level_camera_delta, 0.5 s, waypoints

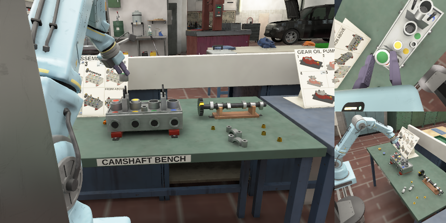R -156 164 887, 38 82 43, 75 0 -67, 32. Base. Camera 395, -1 34 94, 100 2 0

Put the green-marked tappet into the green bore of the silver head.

R601551494504531496490 B500500500
